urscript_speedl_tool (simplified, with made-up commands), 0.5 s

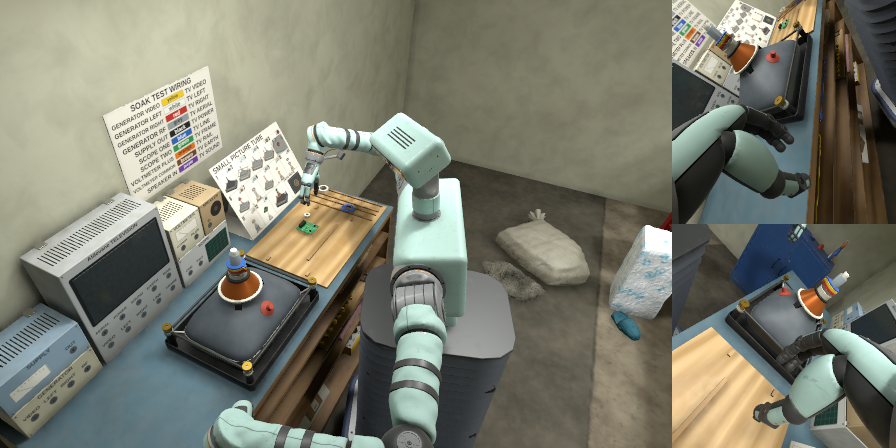R -78 856 1191, 2 100 -1, -46 0 -89, 50, tips 13 8 105, 20 71 105, 5 71 105. L -177 915 443, 1 100 0, 22 0 -97, 36, tips 13 -15 104, 20 -63 106, 6 -64 105. Base. Camera 1868, 0 63 78, 100 0 0

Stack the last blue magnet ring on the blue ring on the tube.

right: speedl(in_tool([0.009, -0.210, 0.099, -0.01, -0.01, 0.13]), a=5)
right: rq_move(95)
right: set_thumb([0.000, 0.000, 0.000])
right: set_index([0.000, 0.000, 0.000])
right: set_middle([0.000, 0.000, 0.000])
left: speedl(in_tool([0.000, 0.000, 0.000, 0.00, 0.00, 0.00]), a=5)
left: rq_move(141)
left: set_thumb([0.000, 0.000, 0.000])
left: set_index([0.000, 0.000, 0.000])
left: set_middle([0.000, 0.000, 0.000])
set_base([0.000, 0.000, 0.000])
